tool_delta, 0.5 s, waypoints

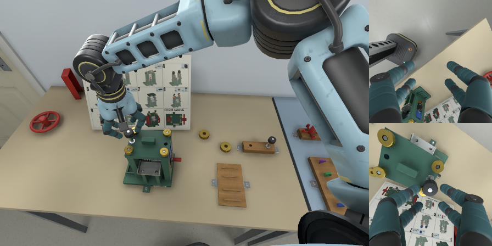R -162 407 310, -4 100 8, -91 0 -41, 33, tips 18 -25 131, 19 25 131, -19 23 130, -19 -23 130. L -459 358 85, 1 100 0, -72 1 70, 56, tips 19 36 131, 19 -36 131, -19 -36 131, -19 36 131. Base. Camera 1486, 0 78 62, 100 0 0

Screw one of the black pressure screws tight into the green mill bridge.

R511516500488500369499t500500500i500500500m500502500r500498500 L500500500500500500501t500500500i500500500m500500500r500501500
